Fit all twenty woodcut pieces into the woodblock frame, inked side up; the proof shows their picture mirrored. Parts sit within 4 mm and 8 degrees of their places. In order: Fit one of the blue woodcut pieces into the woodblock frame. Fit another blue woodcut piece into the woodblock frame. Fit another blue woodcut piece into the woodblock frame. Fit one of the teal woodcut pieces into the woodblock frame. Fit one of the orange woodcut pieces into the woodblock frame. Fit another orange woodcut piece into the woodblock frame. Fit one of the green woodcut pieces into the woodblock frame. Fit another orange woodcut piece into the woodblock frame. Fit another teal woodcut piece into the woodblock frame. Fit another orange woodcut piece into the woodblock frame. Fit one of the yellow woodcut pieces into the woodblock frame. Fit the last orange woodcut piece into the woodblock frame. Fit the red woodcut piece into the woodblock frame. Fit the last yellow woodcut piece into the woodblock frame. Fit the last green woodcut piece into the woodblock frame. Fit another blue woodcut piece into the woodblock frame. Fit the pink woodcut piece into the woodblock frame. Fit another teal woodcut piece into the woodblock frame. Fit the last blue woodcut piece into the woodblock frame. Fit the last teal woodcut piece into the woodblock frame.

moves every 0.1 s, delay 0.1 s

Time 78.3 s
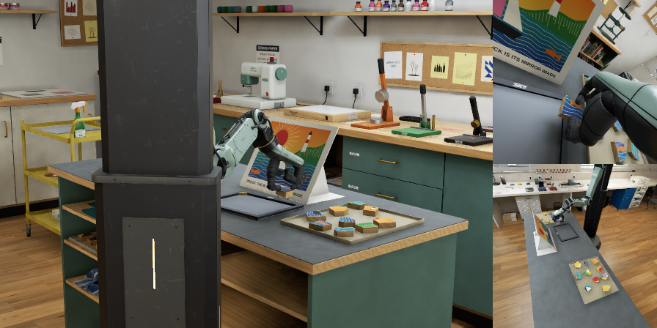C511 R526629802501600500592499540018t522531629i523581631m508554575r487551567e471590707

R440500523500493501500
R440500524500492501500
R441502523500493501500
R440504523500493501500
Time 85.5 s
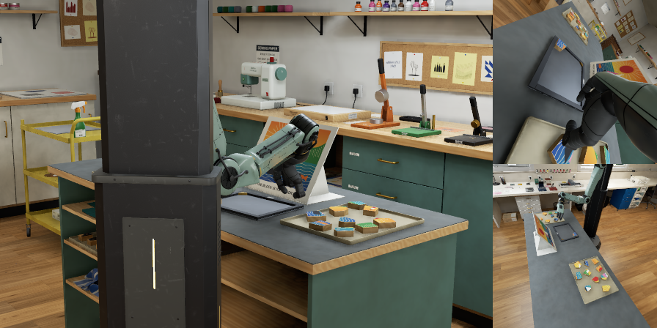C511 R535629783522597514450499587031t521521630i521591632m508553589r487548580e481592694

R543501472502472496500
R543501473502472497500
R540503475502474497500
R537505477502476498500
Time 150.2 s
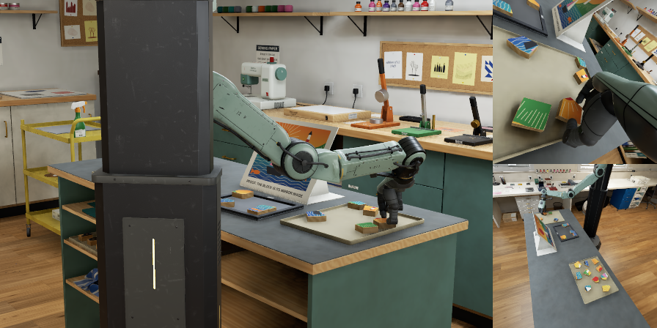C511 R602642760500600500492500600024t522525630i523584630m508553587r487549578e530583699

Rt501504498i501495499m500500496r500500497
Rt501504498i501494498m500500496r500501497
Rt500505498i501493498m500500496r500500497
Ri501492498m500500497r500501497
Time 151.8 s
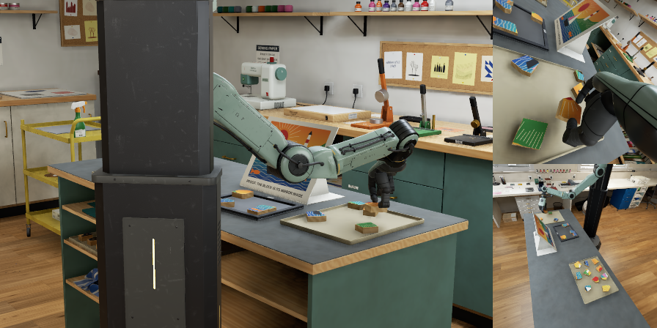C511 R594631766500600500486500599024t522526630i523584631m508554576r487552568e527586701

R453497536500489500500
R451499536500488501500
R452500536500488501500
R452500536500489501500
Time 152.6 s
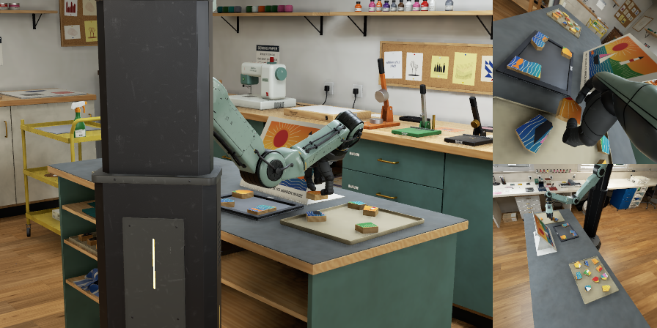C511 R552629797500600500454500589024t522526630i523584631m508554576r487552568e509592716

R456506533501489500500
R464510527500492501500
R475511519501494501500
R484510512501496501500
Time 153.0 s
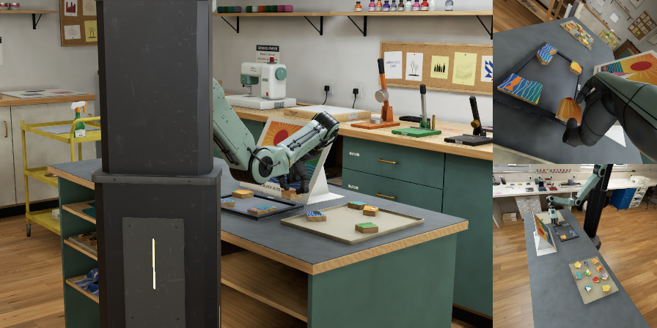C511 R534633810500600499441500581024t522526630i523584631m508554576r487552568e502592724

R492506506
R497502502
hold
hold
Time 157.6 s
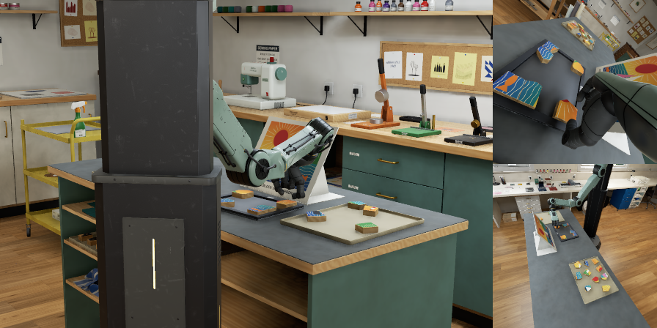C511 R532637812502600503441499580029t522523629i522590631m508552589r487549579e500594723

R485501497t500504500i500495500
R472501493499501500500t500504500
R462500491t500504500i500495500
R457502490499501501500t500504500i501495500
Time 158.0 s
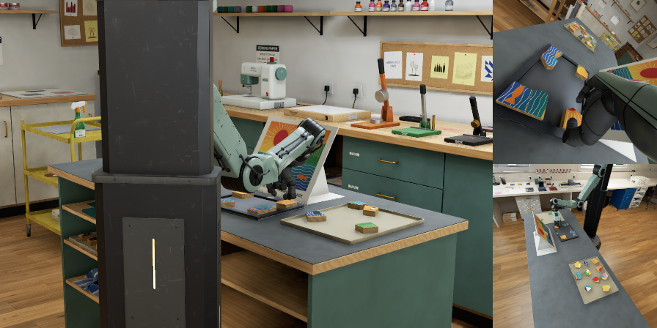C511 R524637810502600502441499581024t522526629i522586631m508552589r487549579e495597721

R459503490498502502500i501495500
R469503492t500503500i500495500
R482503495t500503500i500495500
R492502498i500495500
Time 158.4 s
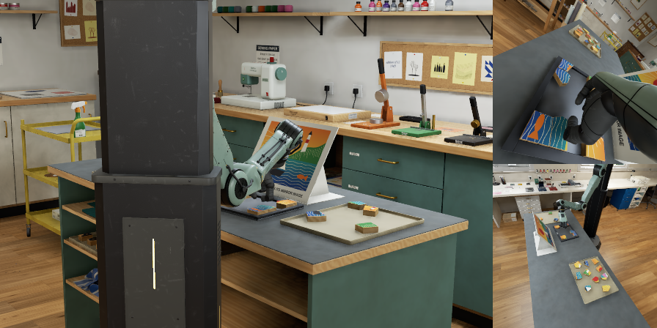C511 R508638806501600500443500582017t522530629i523580631m508552589r487549579e485605715

Rt500503500i501495500
Rt500503500i501495500
Rt500504500i501495500
Rt500504500i500495500
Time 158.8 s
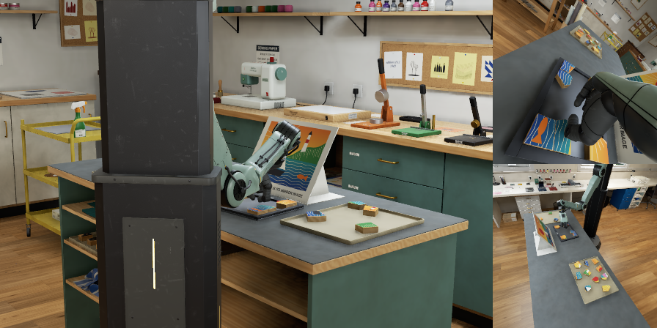C511 R507638805500600500443500582010t522534629i524574631m508552589r487549579e484606714

Rt500504500i500495500
Rt500504500
Rt500503500
Rt500503500
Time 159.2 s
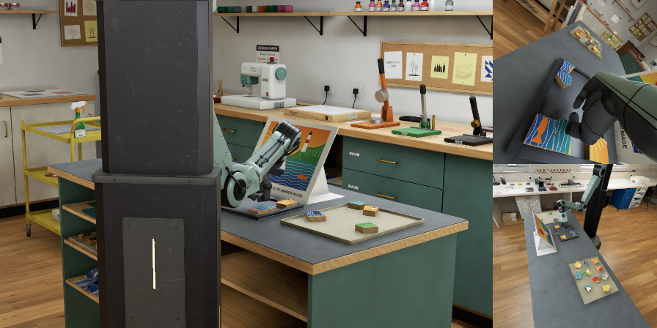C511 R507638805500600500443500582003t522539629i524569631m508552589r487549579e484606714

Rt500504500
Rt500505500
R500501500t500501499i500499499
R500505500t500502498i500496498m500500499r500500499
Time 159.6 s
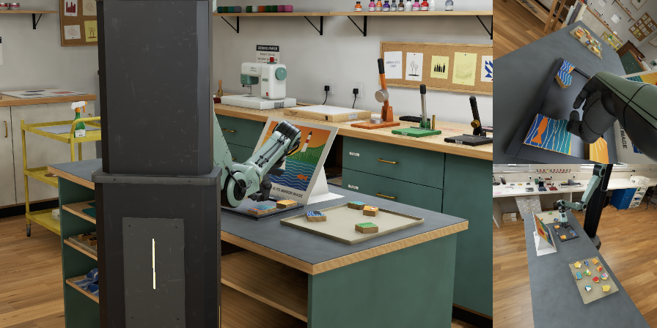C511 R507638805500600500443500582000t522543629i524568631m508552589r487549579e484606714

R500509500t500502500i500499500m499500500r500500501
R500509500t500503499i500498499m500500499r500499500
R500507499t501505499i501497499m500500497r500500497
R500504498t500500501i500501501m500500501r500500501
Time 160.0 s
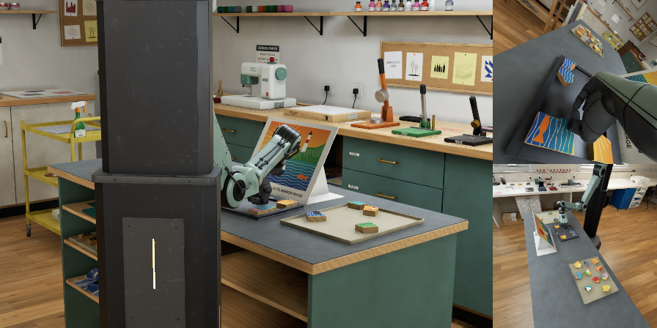C511 R507642805500600500443500582000t522545628i525566630m508552589r487548579e484606713

R501502497r500500501
Ri499503501
R501502498t500497502
R502502497t500496502
hold
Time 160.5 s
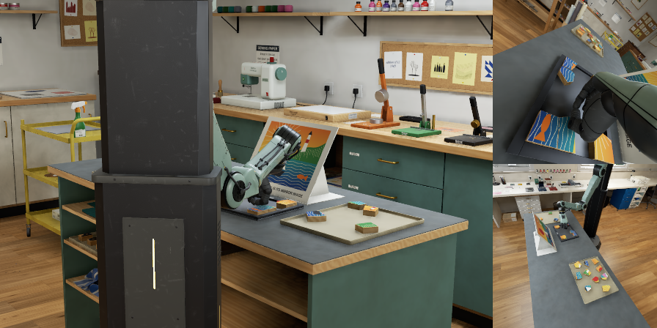C511 R507642805500600500443500582000t522548627i525568631m508552590r487548580e484606713

Rt499495503
hold
R500502499t499494503
R500500500
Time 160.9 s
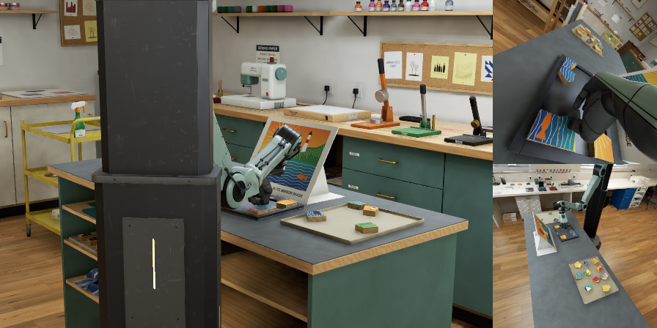C511 R507642805500600500443500582000t522547628i525568631m508552590r487548580e484606713

R500495500t500494503
R499490500
R499487500t500500501
R500487500t500503499
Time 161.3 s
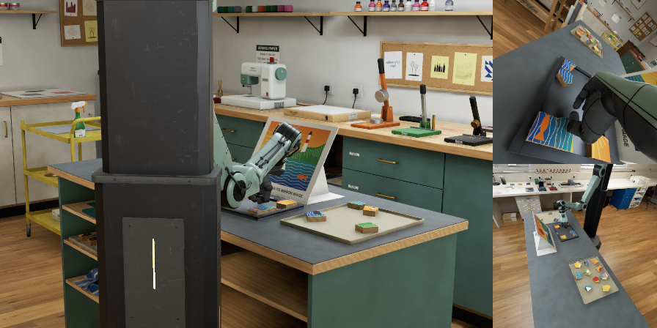C511 R507639805500600500443500582000t522541631i525568631m508552590r487548580e484606713

R500492500t500504498
hold
hold
R504492497499503500500t500498500i500502500
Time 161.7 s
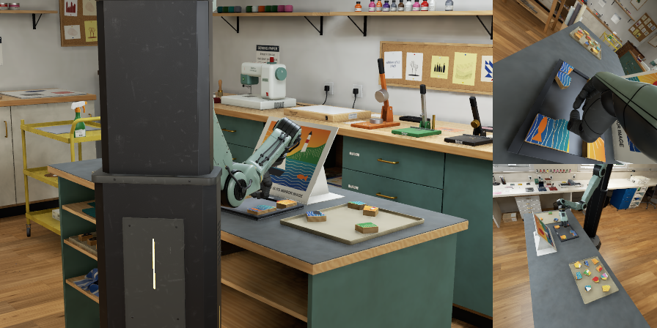C511 R507636805500600500443500582000t522545629i525568631m508552590r487548580e485606714

R509485493500507500500t500494500i499506500
R518484487500512500500t500491500i499509500
R525488480500517500500t500490500i498510500
R535493472500523500500t500489500i499511500
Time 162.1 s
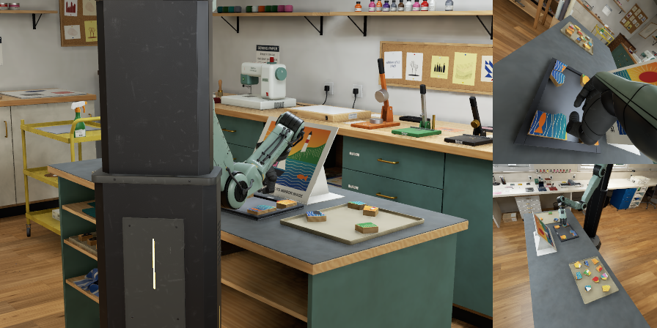C511 R513630800500600500455500589006t522538629i524575630m508552590r487548580e485606712

R542497466499528500500t500489500i499511500
R546498464499531500500t500489501i499511501
R546499465500531500500t499491503i498508503
R546500464500531499500i499505502
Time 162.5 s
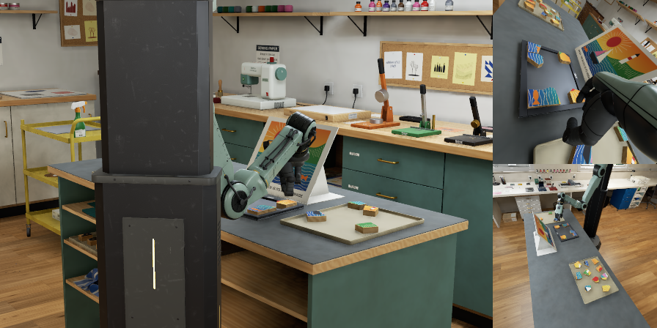C511 R532629786499600500497500600026t522525629i522588631m508552590r487548580e485610702

R546501464499531499500
R546501465499531499500t500499500
R546501464499531499500
R546500464499531499500
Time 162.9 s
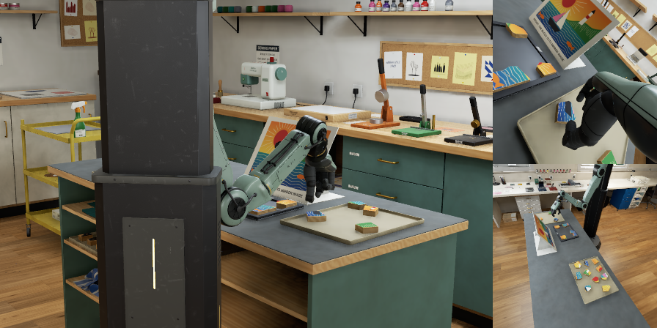C511 R552629771499600500543500590032t521521631i521592633m508552590r487548580e485612694

R546500464499531499500
R546503465499531499500
R545507466499530499500
R539511471499526499500
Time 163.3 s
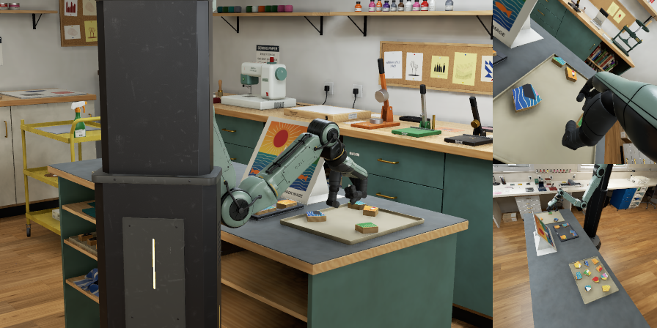C511 R573630755499600500579501561032t521521631i521592633m508552590r487548580e488612691

R530514477499520499500
R520514485499514498500
R512512491499508498500
R505507496499504499500
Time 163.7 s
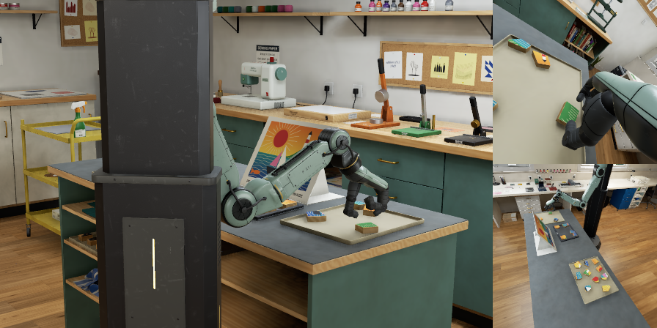C511 R585635746499600500593500537032t521521631i521592633m508552590r487548580e490612691

hold
R500500501
hold
hold
R500500500
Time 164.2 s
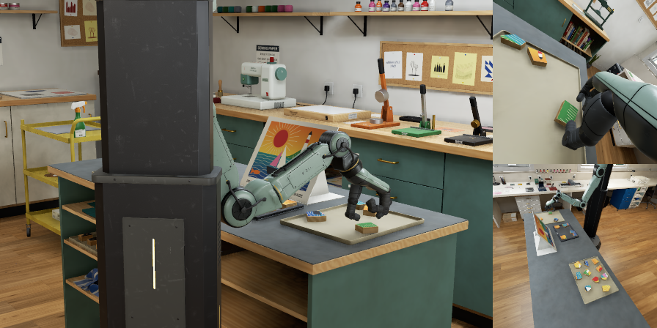C511 R586636745500600500594500535032t521521631i521592633m508552590r487548580e490612690

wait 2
R500505500
R500510500
R499511500
R499510500
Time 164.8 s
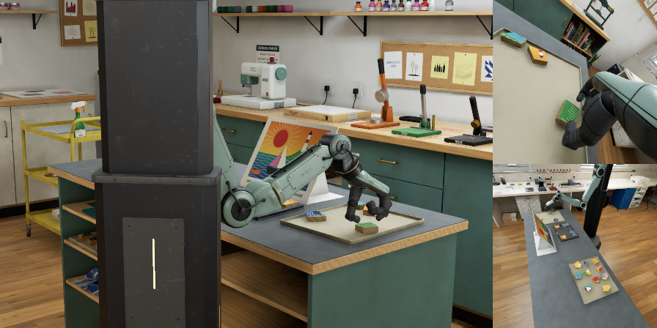C511 R586639745500600500594500535032t521521631i521592633m508552590r487548580e490612690

R500507500
R500505500
hold
hold
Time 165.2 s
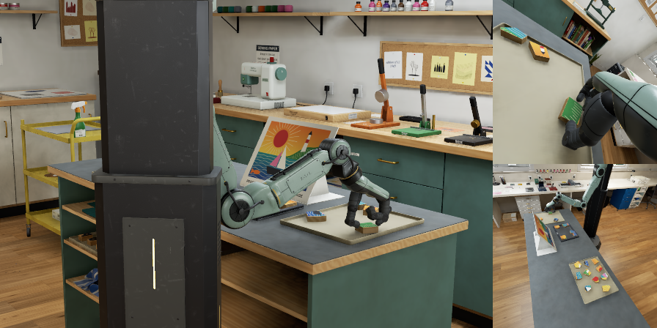C511 R586642745500600500594500535032t521521631i521592633m508552590r487548580e489612690

hold
Rt501504497i501496497
Rt501505497i501495497
Ri501495498
Ri500496500
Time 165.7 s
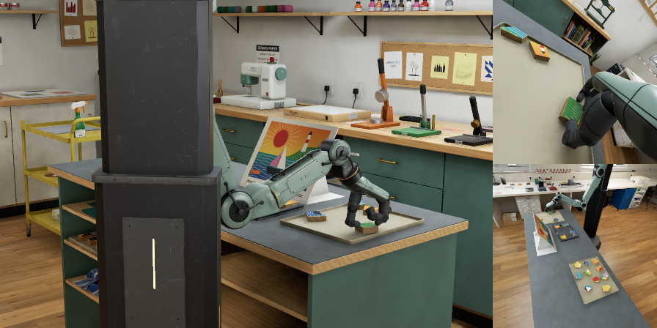C511 R585642745500600500594500535027t522524629i522588630m508552590r487548580e488613690

Rt499498502i500499500
Rt499502501i500497499m500500498r500500498
Rt500505500i501494498m500499496r500500496
Rt500503499i500497499
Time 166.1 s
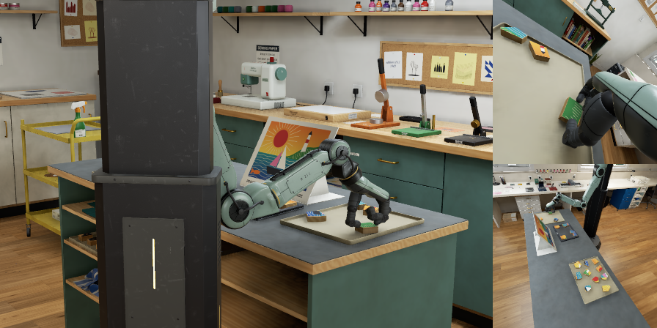C511 R585642745500600500594500535026t521524630i522587630m508552590r487548579e488613690

Rt501505498i501495499m500500496r500500496
Rm500500496
Rt501506498i501494499m500500496r500501497
Rm500500496r500501497
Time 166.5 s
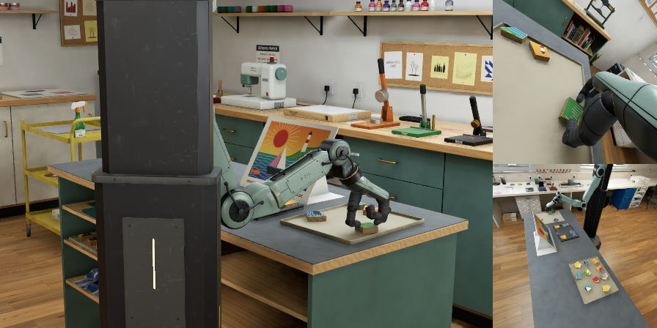C511 R585642745500600500594500535026t522524630i522587630m508552584r487548574e489613690

Rt501507497i501493498
R500499500i501492498m500501497r500501497
R500495500
R500490500t500508497i501491497m500501497r500501498
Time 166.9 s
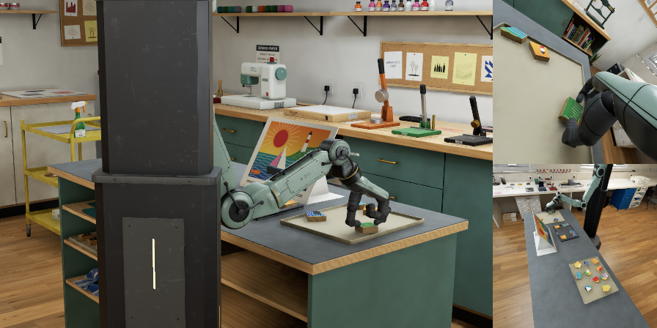C511 R585642745500600500594500535026t523525629i522587631m508552580r487549571e488613690

R500484500r500501498
R498482502500498500500t499507498m500501497
R494482506500496500500
R487484513500492501500
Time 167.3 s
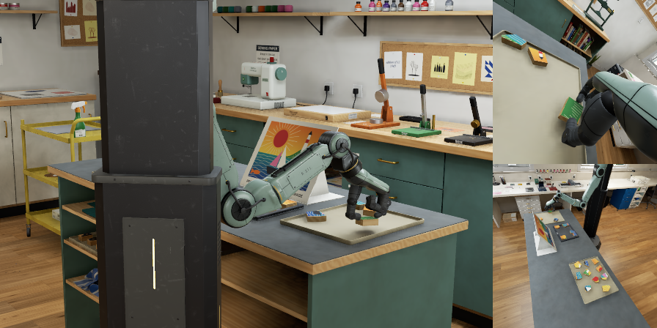C511 R585636746500600500593500536026t523525629i522587631m508553577r487551568e490612690

R479487521500487501500
R470491529500482500500
R461494538500477500500
R456496543500473500500
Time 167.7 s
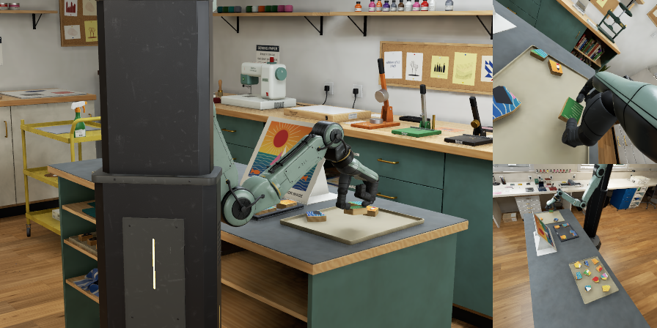C511 R576630754500600500585500553026t523525629i522587631m508554576r487551568e489612692

R454499544500472501500
R454501544501472501500
R454501545501472501500
R454500545501472501500
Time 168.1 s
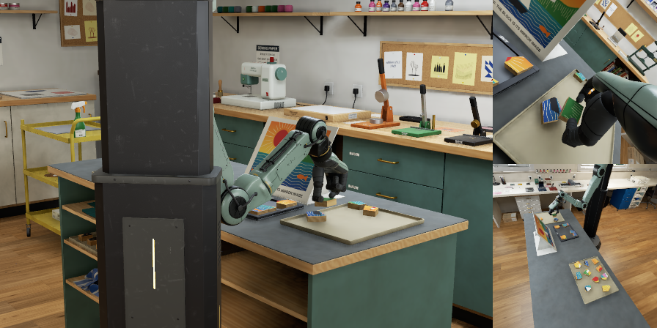C511 R556629773501600499556500583026t523525629i522587631m508554576r487551568e485612696

R454500544501472501500
R454500544500472501500
R454500545500472501500
R454499545501472501500
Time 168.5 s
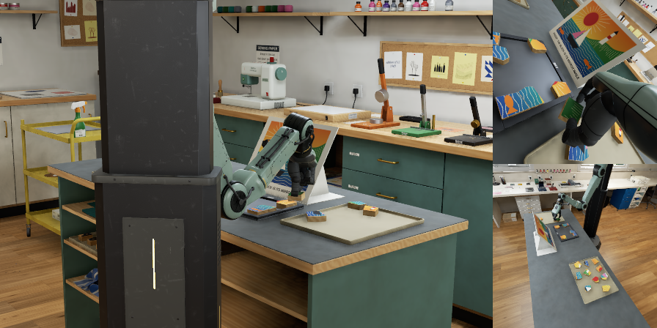C511 R535629792501600499517501599026t523525629i522587631m508554576r487551568e485610704

R454500545501472501500
R454500544501472501500
R454500544501472501500
R454501544501473501500
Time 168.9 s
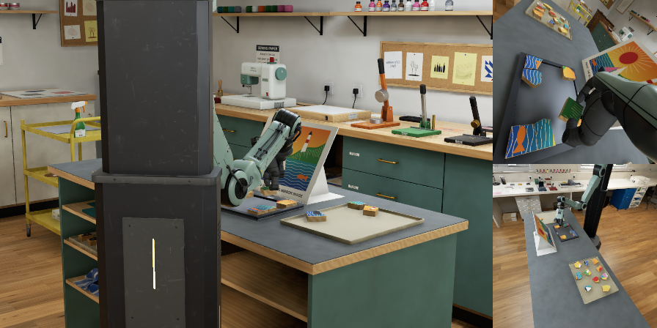C511 R515629812501600499474501597026t523525629i522587631m508554576r487551568e485604717

R455503544501474501500
R459506540501476501500
R466509533501479501500
R475511525501484501500
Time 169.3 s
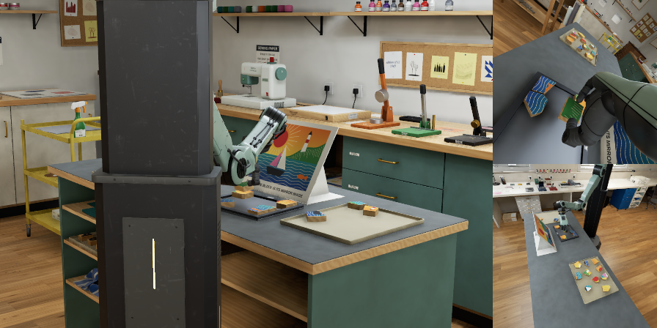C511 R495631830501600500439501579026t523525629i522587631m508554576r487551568e484594733

R484510516501490500500
R491507508501495500500
hold
hold
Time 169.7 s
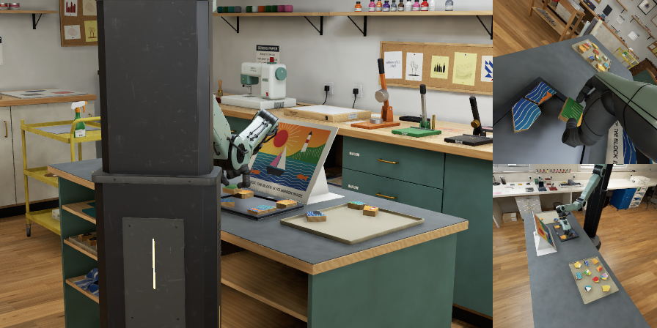C511 R487635838500600500426500567026t523525629i522587631m508554576r487551568e483587741

hold
hold
hold
hold
hold
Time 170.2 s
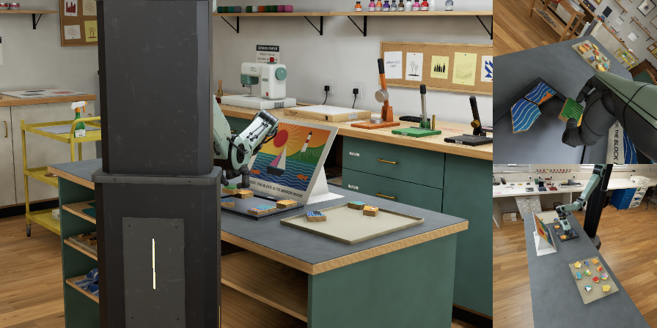C511 R487635838500600501426500567026t523525629i522587631m508554576r487551568e483587741

R500501500499500502500
R501503501496499505500
R502504501495498505500
R501504501
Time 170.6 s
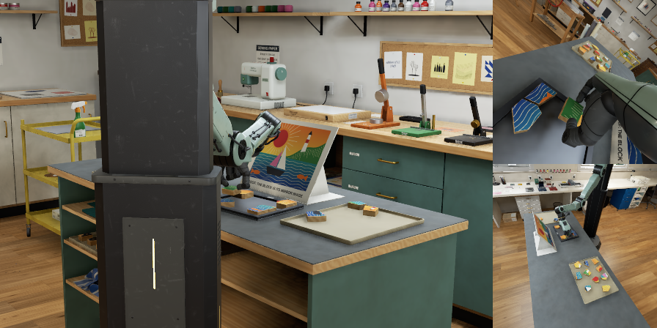C511 R487636838496600497425499566026t523525629i522587631m508554576r487551568e484585743

R500504500
R499504499500500500500
R499504499
R500505500
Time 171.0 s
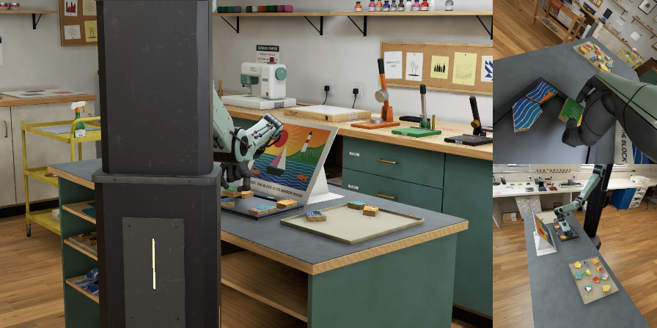C511 R487638838494600495425499566026t523525629i522587631m508554576r487551568e486582744

R500505501
R500504500
R500503500
R500503502
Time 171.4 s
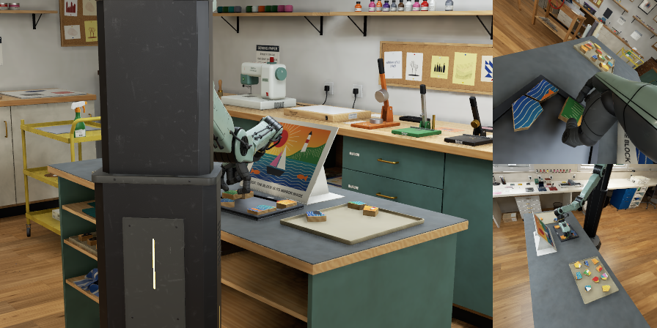C511 R487640838494600495425499566026t523525629i522587631m508554576r487551568e486582744

R499502504
R499502503
R500502501
hold
